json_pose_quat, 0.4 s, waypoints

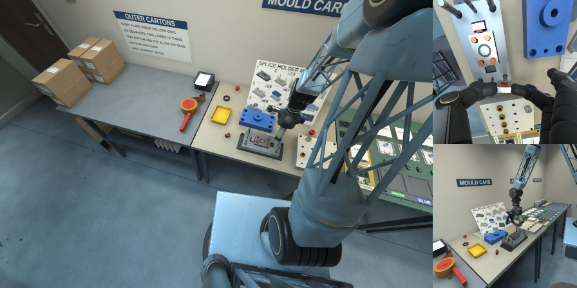R 538 -41 90, 4 -2 -100, 93 -37 4, 22, tips 0 -25 157, 30 94 176, 0 20 160, -30 96 176. Base. Camera 6 213 788, 51 7 -86, 14 -99 0
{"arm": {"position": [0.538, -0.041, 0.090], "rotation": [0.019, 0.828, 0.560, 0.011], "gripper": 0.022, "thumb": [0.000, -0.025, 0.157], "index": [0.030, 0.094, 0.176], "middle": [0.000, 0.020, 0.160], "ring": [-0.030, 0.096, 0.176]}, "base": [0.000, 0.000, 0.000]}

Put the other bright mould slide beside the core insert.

{"arm": {"position": [0.507, -0.016, 0.039], "rotation": [0.014, 0.762, 0.647, 0.012], "gripper": 0.007, "thumb": [0.000, -0.017, 0.154], "middle": [0.000, 0.007, 0.154]}}
